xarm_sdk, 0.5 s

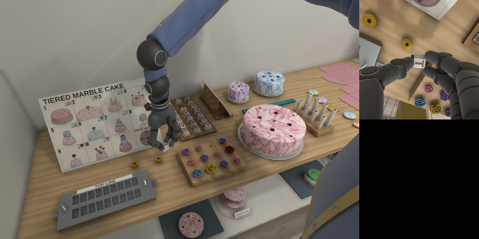R 652 -184 947, -1 -1 -100, -20 -98 2, 16, tips 0 -20 176, 15 19 178, -15 19 178. Camera 244 271 1563, 46 -62 -64, -82 -57 -3
arm.set_servo_cartesian([651.8, -184.0, 947.1, 179.1, 0.2, -11.4])
arm.set_gripper_position(91)
arm.move_thumb(0.0, -20.1, 176.5)
arm.move_index(15.2, 18.7, 177.7)
arm.move_middle(-15.2, 18.6, 177.7)

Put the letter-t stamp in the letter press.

arm.set_servo_cartesian([669.3, -77.8, 947.1, 179.0, -0.1, 45.9])
arm.set_gripper_position(9)
arm.move_thumb(0.0, -14.1, 174.4)
arm.move_index(15.2, 14.2, 176.1)
arm.move_middle(-15.2, 15.0, 176.5)
